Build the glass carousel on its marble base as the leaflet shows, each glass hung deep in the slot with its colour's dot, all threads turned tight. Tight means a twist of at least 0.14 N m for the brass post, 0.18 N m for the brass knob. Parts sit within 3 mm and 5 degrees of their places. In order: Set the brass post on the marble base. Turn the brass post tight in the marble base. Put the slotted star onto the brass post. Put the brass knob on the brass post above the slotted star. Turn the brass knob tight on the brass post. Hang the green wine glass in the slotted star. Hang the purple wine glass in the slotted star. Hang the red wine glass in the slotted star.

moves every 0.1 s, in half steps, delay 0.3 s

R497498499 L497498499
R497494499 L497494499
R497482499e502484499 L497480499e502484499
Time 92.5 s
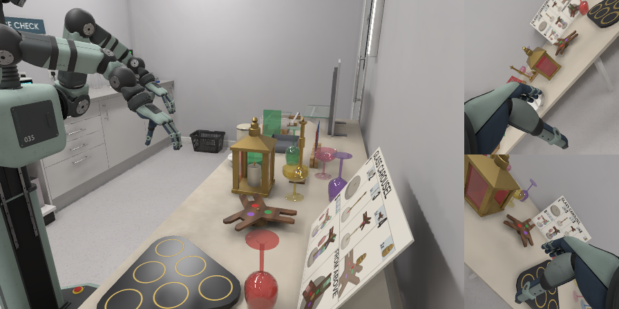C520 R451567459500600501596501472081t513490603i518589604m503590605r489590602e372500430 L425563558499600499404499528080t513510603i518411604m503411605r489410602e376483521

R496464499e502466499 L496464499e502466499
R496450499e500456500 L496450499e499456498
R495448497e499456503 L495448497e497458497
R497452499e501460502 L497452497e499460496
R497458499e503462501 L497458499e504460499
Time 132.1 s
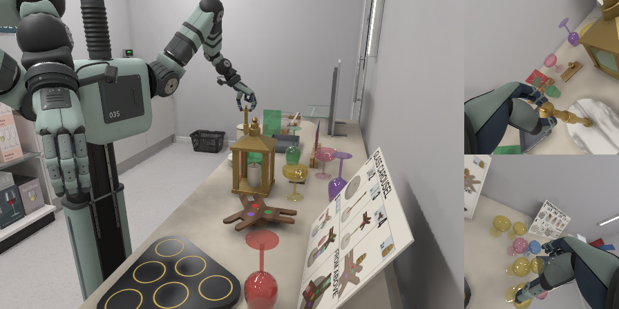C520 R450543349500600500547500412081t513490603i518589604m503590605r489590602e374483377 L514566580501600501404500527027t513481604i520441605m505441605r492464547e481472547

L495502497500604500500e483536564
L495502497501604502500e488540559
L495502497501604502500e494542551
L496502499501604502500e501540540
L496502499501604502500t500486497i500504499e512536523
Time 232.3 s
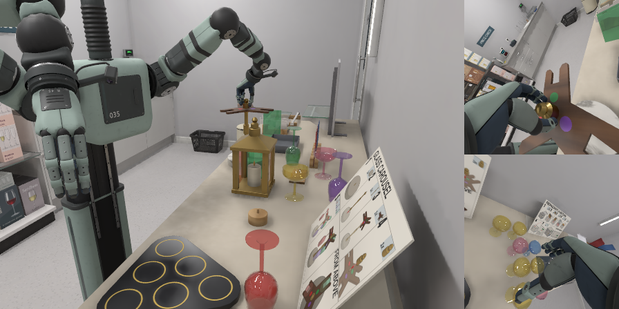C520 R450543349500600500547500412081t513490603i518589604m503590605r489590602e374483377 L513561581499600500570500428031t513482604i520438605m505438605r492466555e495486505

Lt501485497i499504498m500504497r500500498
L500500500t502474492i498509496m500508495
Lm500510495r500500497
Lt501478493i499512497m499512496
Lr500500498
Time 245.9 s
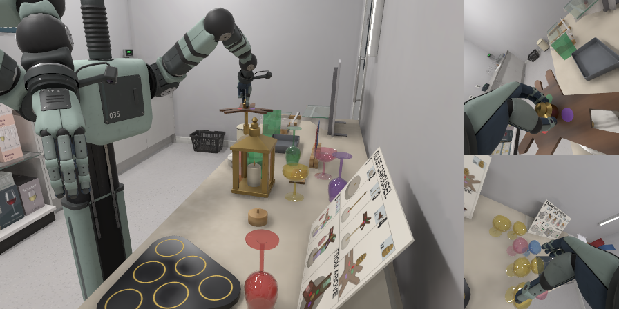C520 R450543349500600500547500412081t513490603i518589604m503590605r489590602e374483377 L514561581500600500518500402024t513480605i520443606m506443606r492466556e491487496

Lt503473490i498514496m500514495r500500498
Lr500500498
Lt504474490r500500498
Lr500500498
hold
Lr500500498
L499496503500508500500
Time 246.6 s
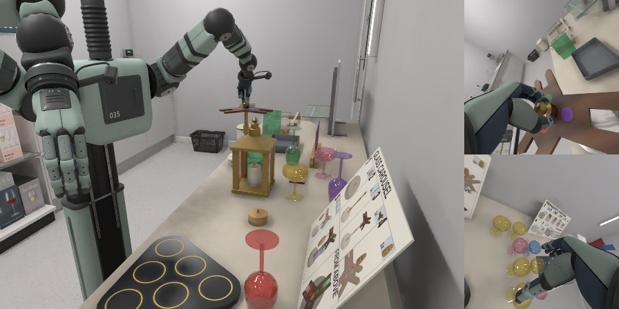C520 R450543349500600500547500412081t513490603i518589604m503590605r489590602e374483377 L514561581500600499518499402021t512478604i520444605m505444605r492466551e491487496

L499496503500518500500
L497496503502528499500r500499498
L499496503502538499500
L499496503500542500500
L501496502500540500500t498473489r500499499
L501496502499534498500
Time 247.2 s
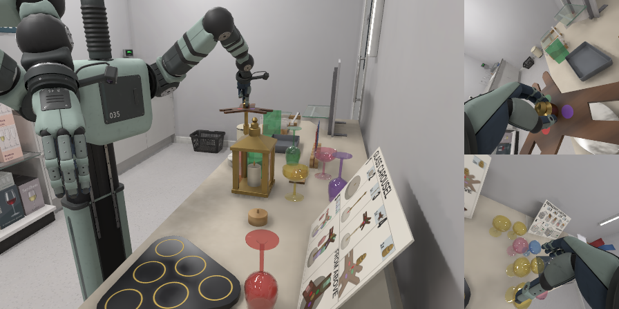C520 R450543349500600500547500412081t513490603i518589604m503590605r489590602e374483377 L513561581500600500498500400021t516478605i520444605m505445605r492465548e490486495

L503496501499526498500e498494507
L503496501500516500500t494473489i499515495m500509496
hold
Lt492473489
L502496499499502498500
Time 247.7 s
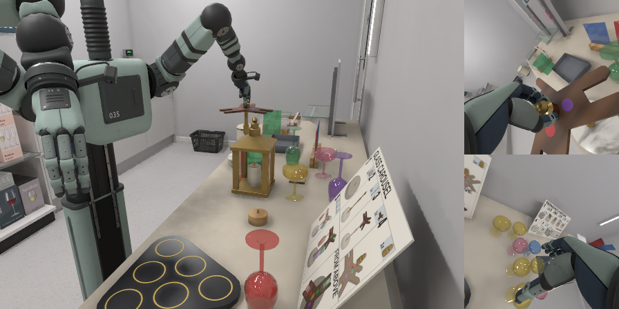C520 R450543349500600500547500412081t513490603i518589604m503590605r489590602e374483377 L513561581500600500473500404020t520478604i519443605m505447604r492464547e489484497

Lt491473489
hold
Lt496480493i499511497m500507497
L504496499497496499500t498493498i500504499m500502499
L502496499497488499500t501500500i500499500m500499500
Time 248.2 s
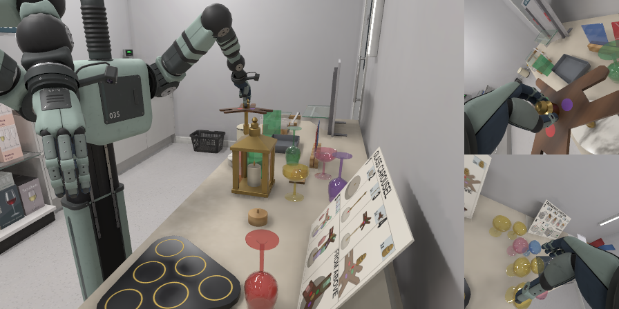C520 R450543349500600500547500412081t513490603i518589604m503590605r489590602e374483377 L513561581500600500472500404020t518478604i519443605m504447605r492464547e489484497

L502496499498486501500t501500500
L502496499500486500500t501500500i500499500m500499500
Lt500500499i500499500m500499500
Lt501502500i500497500m500498500
L498500501498498501500t498506500i500494500m501493500r500501502
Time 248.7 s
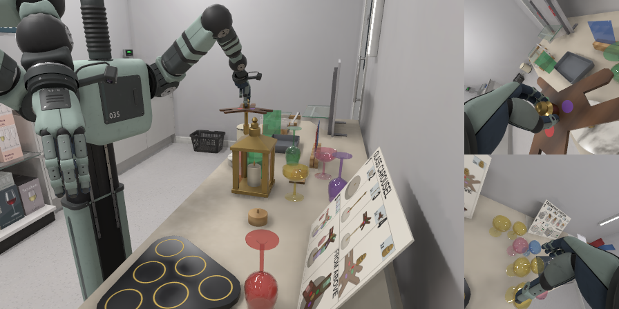C520 R450543349500600500547500412081t513490603i518589604m503590605r489590602e374483377 L513561581500600500481500402025t518481605i519441605m504444605r492464547e489485496

Lt496509500i500491500m501488499r500501504
Lt495509500i500490500m501487499r500502505
Li500494500m501492500r500501505
Li501498500m501497501r500501504
Lt498501500m500500501r500500503
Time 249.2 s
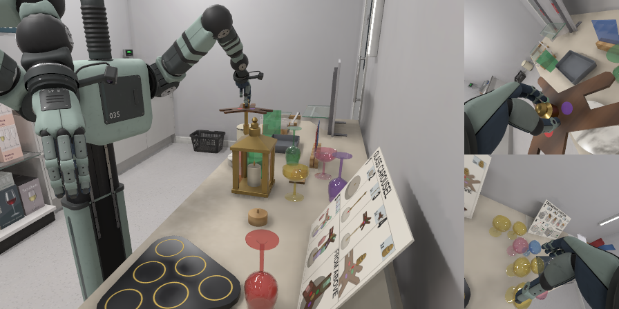C520 R450543349500600500547500412081t513490603i518589604m503590605r489590602e374484377 L514561581500600500483500401040t516487605i519434605m505435605r492465550e489485496

L498490501m500501500
L498472501
L498456501r500500501
L499448503
L515458501
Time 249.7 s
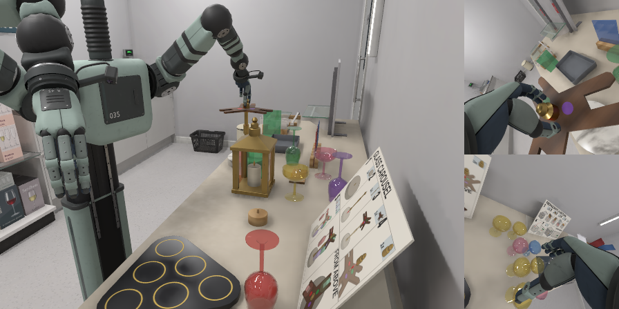C520 R450543349500600500547500412081t513490603i518589604m503590605r489590602e374484377 L514558581500600500483500401048t513491605i520430605m505430605r492466555e488483496

L540480501500502500500
L568496501500504500500t500503500i500496500m500496500
L590502500500504500500t500507500i500493500m500492500
L603506500499504498500t500510500i500490500m500490500
L605512499499504498500t500512500i500489500m500489500e540528531
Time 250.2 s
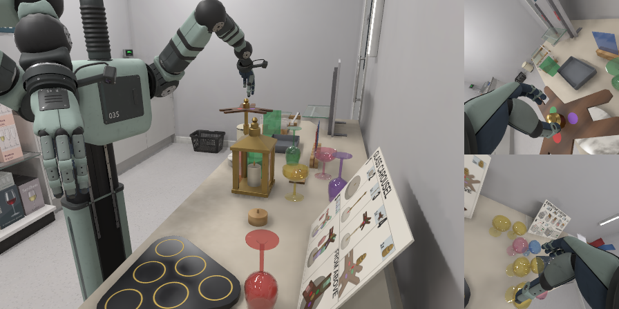C520 R450543349500600500547500412081t513490603i518589604m503590605r489590602e374484377 L519550581500600500482500402048t512491605i520430605m505430605r492466556e485481496

L599524499499504498500t500512499i500489499m500489500
L594542496500504500500i499492499m500491500
L585556497500504500500
L580568499499506498500i500498500
L565572500t500501500
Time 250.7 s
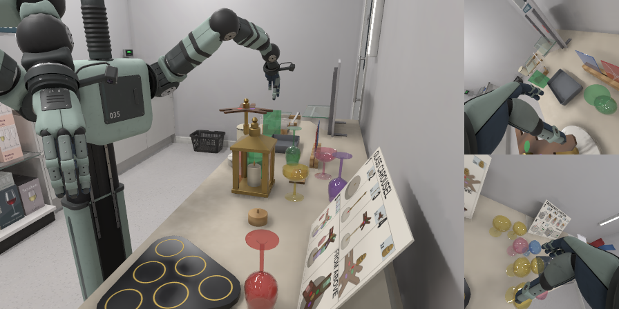C520 R450543349500600500547500412081t513490603i518589604m503590605r489590602e374483377 L547554580500600500479499402079t512507604i520415605m505415605r492466556e494486503

L548570499499504498500
L530558501
L513544500501502497500
L504526499501502497500
hold
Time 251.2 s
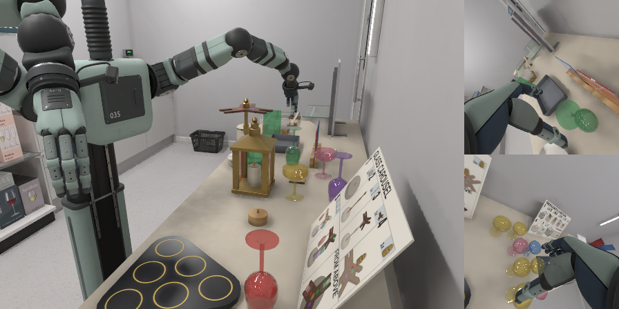C520 R450543349500600500547500412081t513490603i518589604m503590605r489590602e374483377 L566574580499600499475499403080t512510604i520412605m505412605r492466556e506501514

hold
hold
hold
hold
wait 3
L495510497502500499500
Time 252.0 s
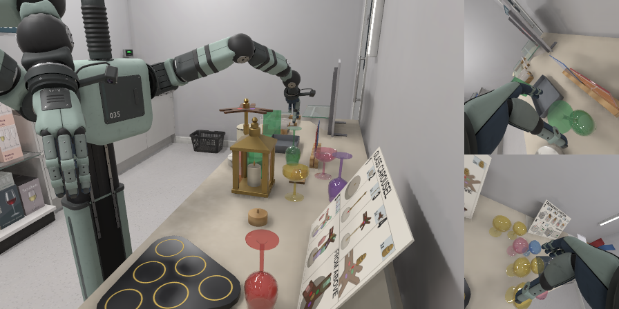C520 R450543349500600500547500412081t513490603i518589604m503590605r489590602e374483377 L566578579500600500474500403080t512509604i520413605m505412605r492466556e506504514

L494524496504500501500
L494534496
L496536499502500499500t500498501i500502500m500502500
L496532501t500494501i500505500m500505500e507528496
L496524501t500491501i500508500m500508500
L498510501t500490500i500508499m500510500
L498502501t500490500m500511500
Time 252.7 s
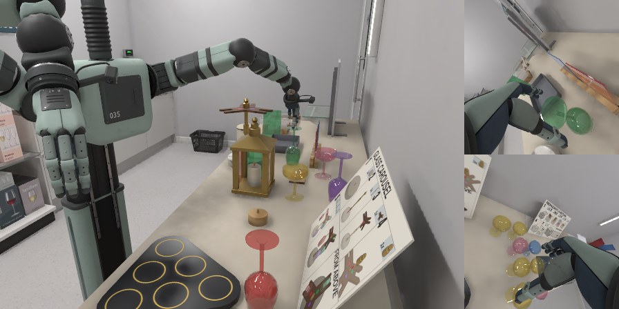C520 R450543349500600500547500412081t513490603i518589604m503590605r489590602e374483377 L566584578500600502474502403080t512509604i520413605m505412605r492466556e507508512

Lt500497500i500501499m500505500
Lm500505500
Lt500497500i500502500m500501500
Lt500491500i500504500m500503500r500500498
Li500504500
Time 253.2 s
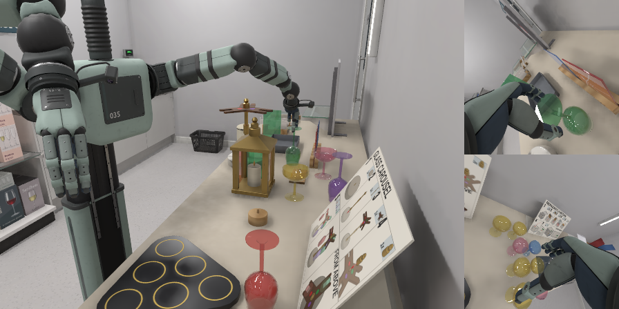C520 R450543349500600500547500412081t513490603i518589604m503590605r489590602e374483377 L566588579500600502474502403061t513498605i520423605m505424605r492466556e508511512

Li500504500r500500497
Lm500504499
Lr500500498
Lr500500498
hold
L498496501t501492500m500503500r500500498
L496482501
L497462503500504500500
L492444513500514500500r500499499
L487432530500524500500
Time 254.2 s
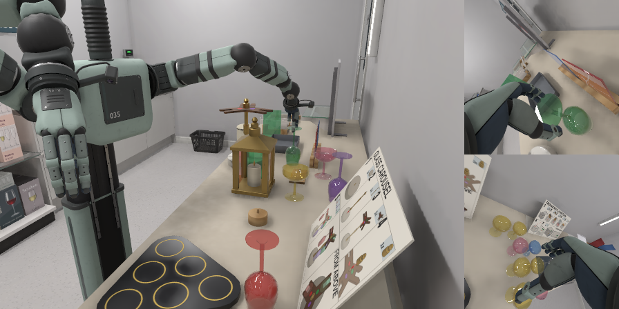C520 R450543349500600500547500412081t513490603i518589604m503590605r489590602e374484377 L566588579500600502474502403059t513496605i520425605m505425605r492466550e508510512

L478430549500530500500
L474434568500534500500t500493500r500499499
L471440577500536500500
L467448578498536501500
L456456578498534501500e489476569
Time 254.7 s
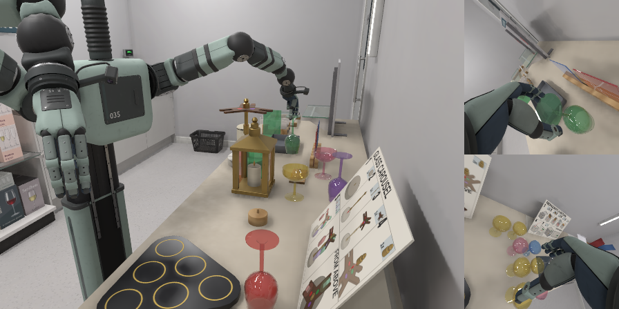C520 R450543349500600500547500412081t513490603i518589604m503590605r489590602e374483377 L564574585500600502459502409059t513496605i520424605m505425605r492465549e506501514

L447464575500534500500
L433478566500534500500
L420492558500534500500
L413498548501536502500
L408498541501536502500
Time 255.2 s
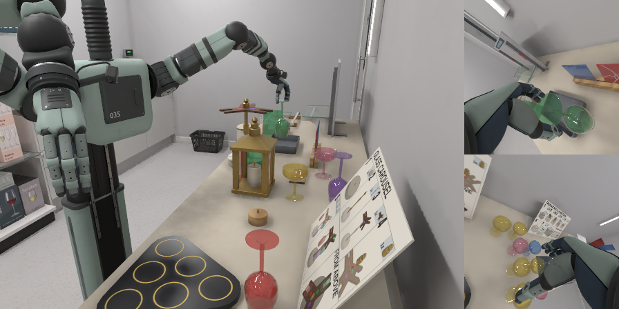C520 R450543349500600500547500412081t513490603i518589604m503590605r489590602e374483377 L554561605501600501432501427059t513496605i520424605m505425605r492465548e502493532

L405498531498534501500
L406500523498532501500
L420500506501530502500
L437498489501524502500
L461496477500518500500e484484508
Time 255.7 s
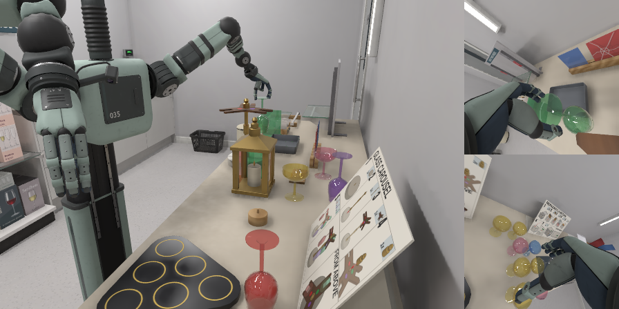C520 R450543349500600500547500412081t513490603i518589604m503590605r489590602e374483377 L529560618500600500411500455059t513496605i520424605m505425605r492465548e493488553

L479496475500512500500e487480498
L492496484e492488496
L496498493498502501500
hold
hold
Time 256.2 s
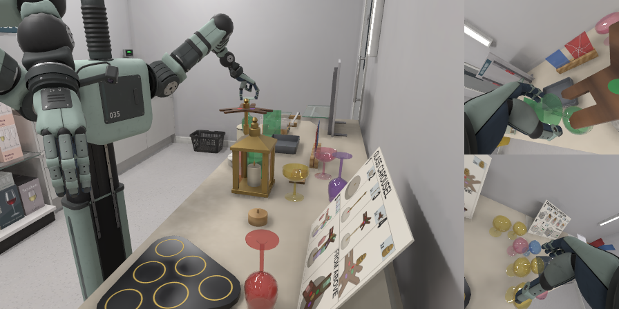C520 R450543349500600500547500412081t513490603i518589604m503590605r489590602e374483377 L518559615500600500404500471059t513496605i520424605m505425605r492465548e489485556

L496500487
L492500471
L492500458
L491502453
L491502454
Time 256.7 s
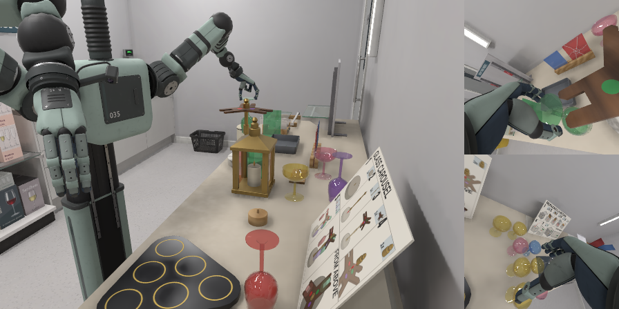C520 R450543350500600500547500412081t513490603i518589604m503590605r489590602e374483377 L517560613500600499404500472059t513496605i520424605m505425605r492465548e489483553

L493504460e503488465
L493510473e497486478
L495512485e495490491
L496508495e497494497
hold
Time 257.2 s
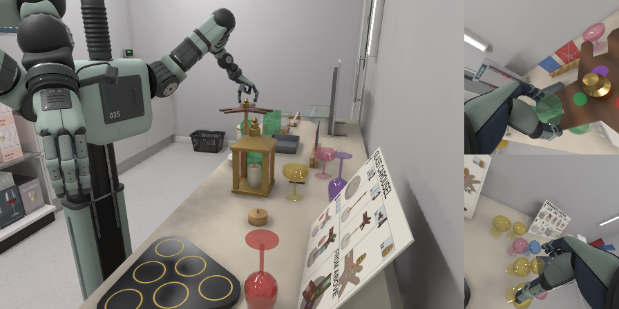C520 R450543349500600500547500412081t513490603i518589604m503590605r489590602e374483377 L516561602500600500404500472059t513496605i520424605m505425605r492465548e491481546

hold
Lt500495500m500503500
Lt500498500i500501500m500501500
Lt500501500i500499500m500499500
hold
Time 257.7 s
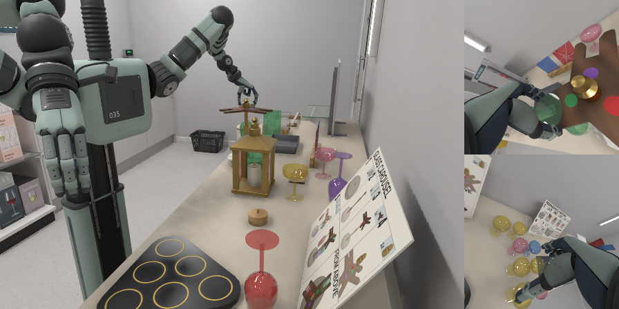C520 R450543349500600500547500412081t513490603i518589604m503590605r489590602e374483377 L516563600500600500404500472059t513496605i520424605m505425605r492465548e490480545

Lt500501500i500499500m500499500
Lt500501500i500499500m500498500
Lt500503500i500497500m500496500
Lt500506500i500493500m500491501r500501502
Lt500508500i500493500m500488501r500501504
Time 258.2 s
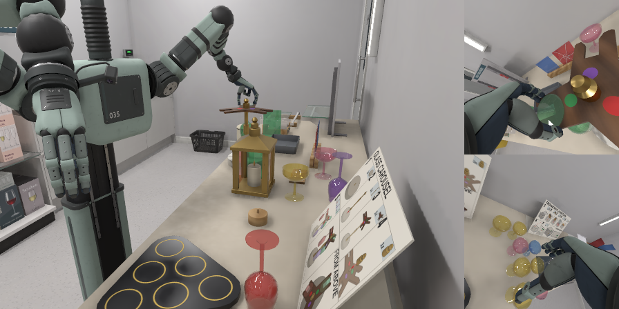C520 R450543349500600500547500412081t513490603i518589604m503590605r489590602e374483377 L516563600500600500404500472061t513498604i520423605m505424604r492465548e490480545

Lm501488500r500501505
Lt500503500m501491500r500501505
Lm500499500
Lm500504500
Lm500505500
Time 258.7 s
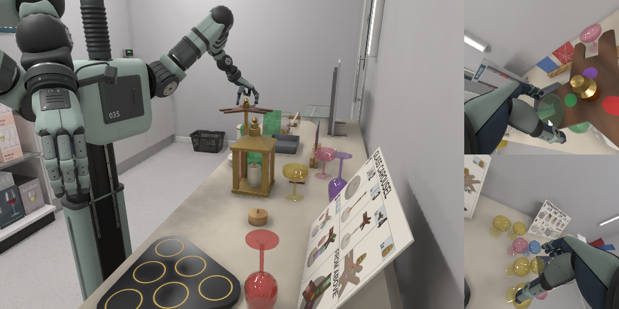C520 R450543349500600500547500412081t513490603i518589604m503590605r489590602e374483377 L515563600500600500404500472079t512506604i520415605m505413605r492466552e490480545

hold
L498496501
hold
hold
hold
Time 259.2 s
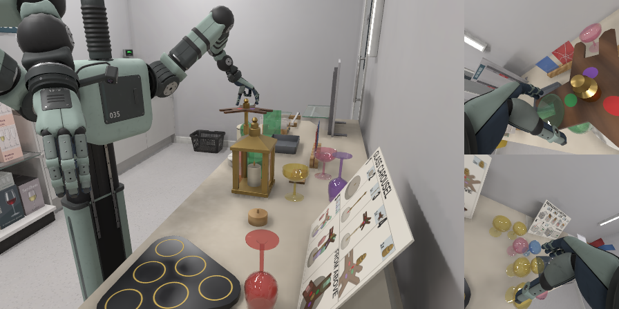C520 R450543349500600500547500412081t513490603i518589604m503590605r489590602e374483377 L516563600500600500404500472079t512506604i520415605m506414605r492466555e490480545

L496480499
L499464498
L512466498
L528478495500502500500
L554488491500506500500
L575496484500508500500t500501499i500498500m500499500
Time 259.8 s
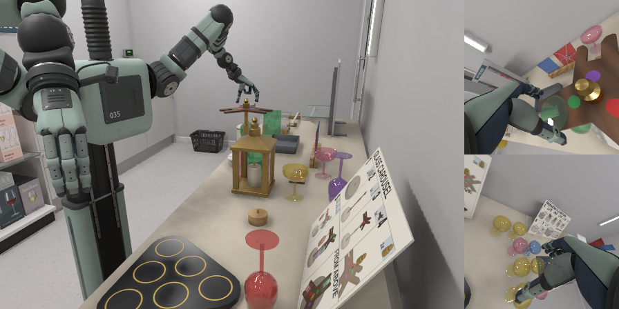C520 R450543349500600500547500412081t513490603i518589604m503590605r489590602e374483377 L516559600500600500404500472079t512506604i520415605m506415605r492466555e489478544

L584498466502508499500t500503499i500496499m500497500
L581498446502508499500
L575496427499510498500
L570496418499510498500e518512439
L567498415500508500500
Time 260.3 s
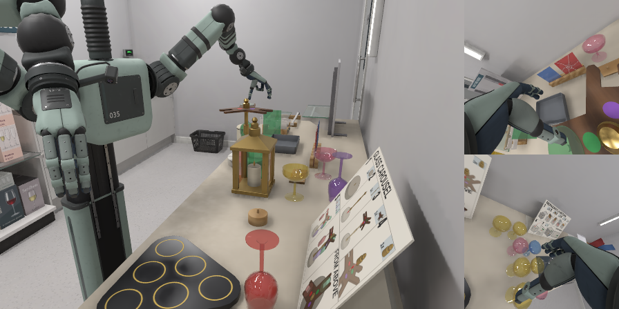C520 R450543349500600500547500412081t513490603i518589604m503590605r489590602e374483377 L534556594499600500403499478080t512508604i520413605m506413605r492466555e493480536

L563498412500510500500
L561498410499510498500
L558498409499510498500
L556500408499510498500
L553502407500510500500
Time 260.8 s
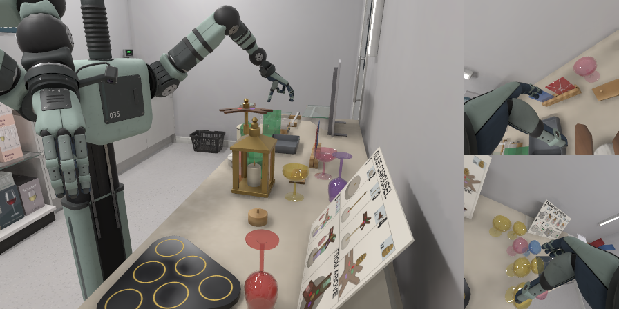C520 R450543349500600500547500412081t513490603i518589604m503590605r489590602e374483377 L551556574499600500401499486080t512509603i520411604m506412605r492466555e495482524

L553506405500510500500e506524448
L550508403499510498500
L548512402499510498500
L544514403500510500500
L539516403500508500500
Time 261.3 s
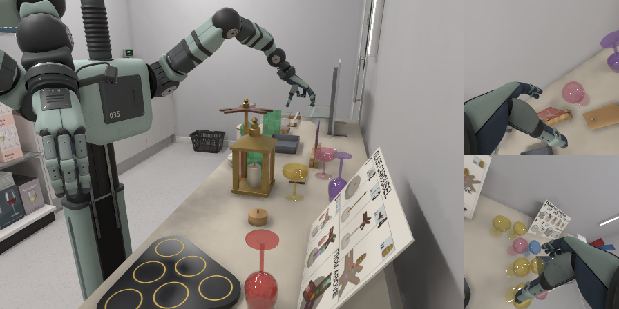C520 R450543349500600500547500412081t513490603i518589604m503590605r489590602e374483377 L568558546499600500400499496080t512509603i520411604m506412605r492466555e496487507

L537520401499508498500
L534522400499510498500
L532526401499510498500
L531530401500510500500
L530534406500510500500e512548479
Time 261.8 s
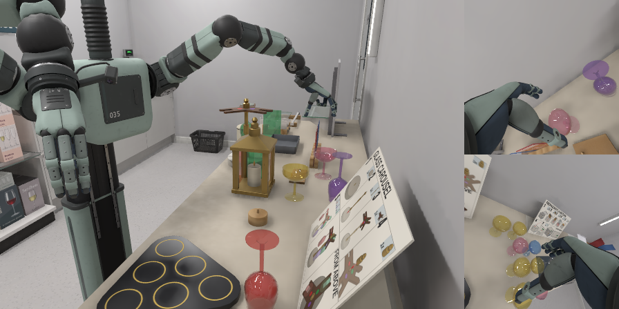C520 R450543349500600500547500412081t513490603i518589604m503590605r489590602e374483377 L579562522499600500400499503080t512509603i520411604m506412605r492466555e497492499

L525540418499508498500
L520542434499508498500
L512536460499506498500
L505530484499504498500
L499516496
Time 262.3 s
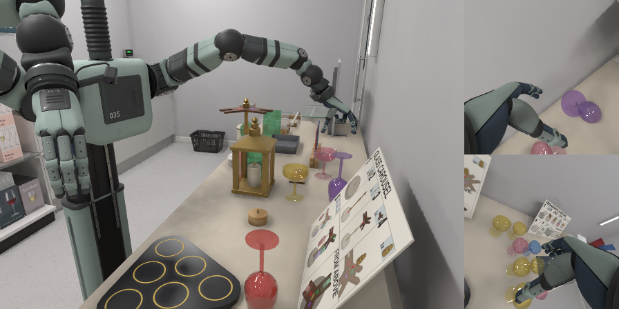C520 R450543349500600500547500412081t513490603i518589604m503590605r489590602e374483377 L588573494499600500401499513080t512509603i520411604m506412605r492466555e499504493

L498504501
hold
hold
hold
hold
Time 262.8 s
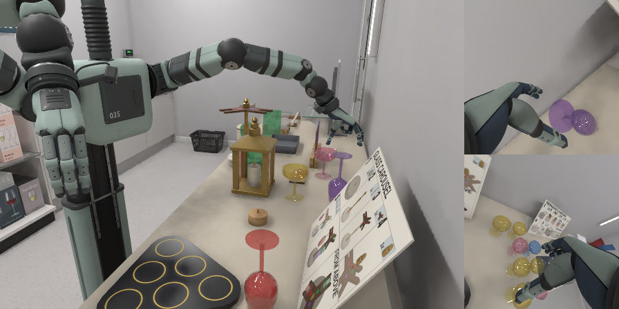C520 R450543349500600500547500412081t513490603i518589604m503590605r489590602e374483377 L590578490500600500401500515080t512509603i520411604m506412605r492466555e500507492

hold
L497500505
hold
hold
hold
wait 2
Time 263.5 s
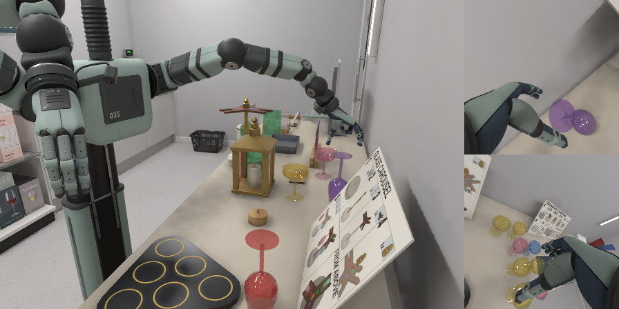C520 R450543349500600500547500412081t513490603i518589604m503590605r489590602e374483377 L590578491500600500401500516080t512509603i520411604m506412605r492466555e500507492

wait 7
L492510501
L487522498
L487532498499500498500
L491534499t500495501i499506501m500502500
L496532501t500491501i499510501m500506500
L499524503t500488501i500512501m500509500
L499512503t500489500i500507500m500511500
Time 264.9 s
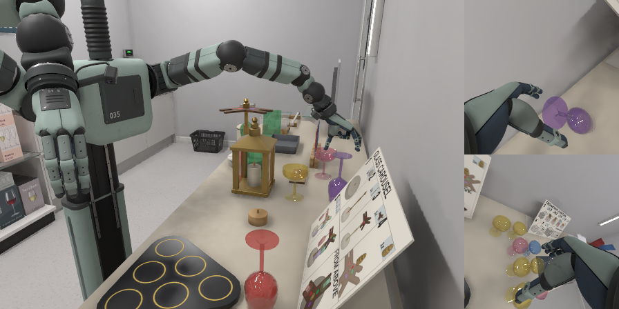C520 R450543349500600500547500412081t513490603i518589604m503590605r489590602e374483377 L588585490501600500401501516080t512509604i520412604m506412605r492466555e500510490

L497504503t500496500i500501500m500505500
Lt500496500m500505500
Li500503500m500501500
Lt500492500i500506500m500503500r500500499
Lt500492500m500504500r500500497
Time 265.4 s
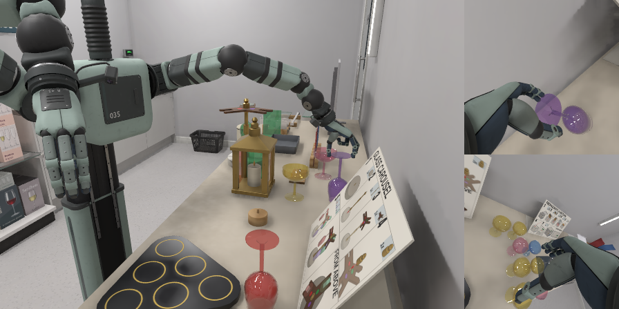C520 R450543349500600500547500412081t513490603i518589604m503590605r489590602e374483377 L588588490501600500401501515062t512497605i520422605m506422605r492466555e500512490

hold
Lt501492500
Lr500500498
Lr500500498
L498496501
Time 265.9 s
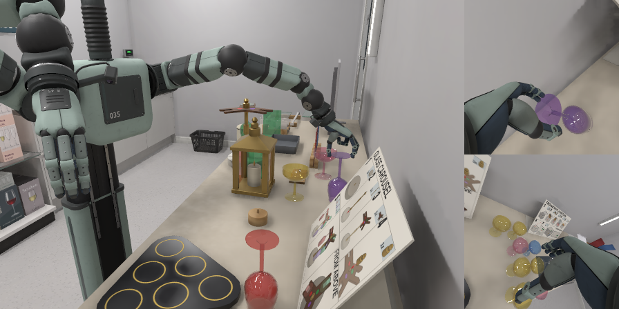C520 R450543349500600500547500412081t513490603i518589604m503590605r489590602e374483377 L588588490501600500401501516059t512495605i520424605m506423605r492466552e500512490

L499480503r500499498
L497462505
L487448517
L475442533500498500500
L463448559m500504500r500499499e485462499
L450460578501498502500
L445470588499496503500
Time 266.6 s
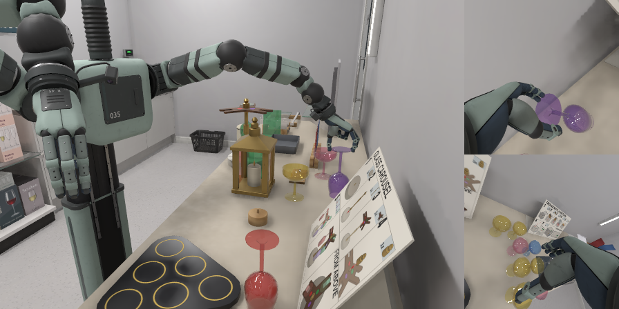C520 R450543349500600500547500412081t513490603i518589604m503590605r489590602e374483377 L587582491501600500401501515059t513495605i520424605m506423605r492465549e499507490

L444474590
L442476593501496502500
L442476593
L442476591501496502500
L442474591500496500500e501474534
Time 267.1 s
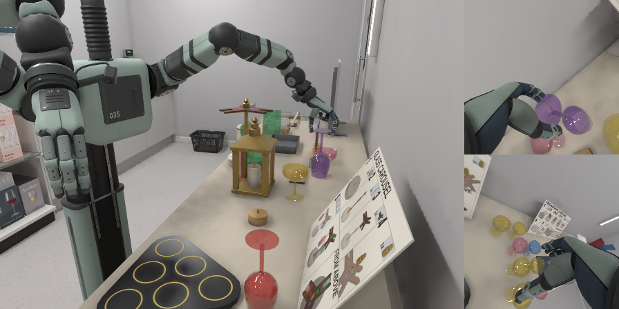C520 R450543349500600500547500412081t513490603i518589604m503590605r489590602e374483377 L573571513501600499401501513059t513495605i520424605m506424605r492464548e494494492

L442474593500496500500
L442476593501496502500
L440478592
L438478588501496502500
L441482576
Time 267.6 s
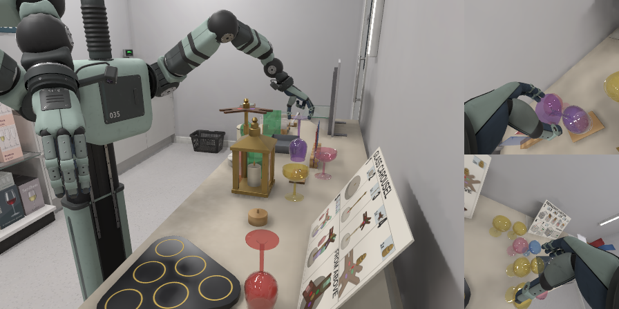C520 R450543349500600500547500412081t513490603i518589604m503590605r489590602e374483377 L560565535501600500400501509059t513495605i520424605m506424605r492464548e494487500

L447486562e499486540
L458492544501498502500
L471496527
L483498512
hold
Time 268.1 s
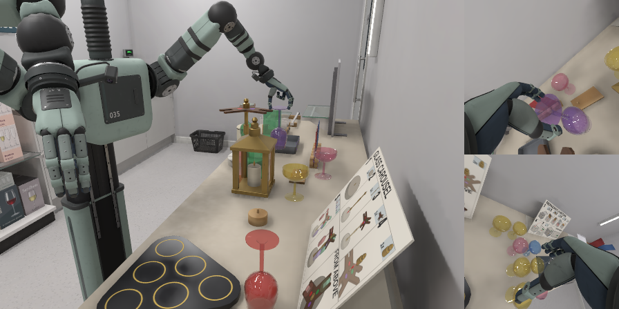C520 R450543349500600500547500412081t513490603i518589604m503590605r489590602e374483377 L544560556500600500400500507059t513495605i520424605m506424605r492464548e493480514

hold
hold
hold
hold
hold
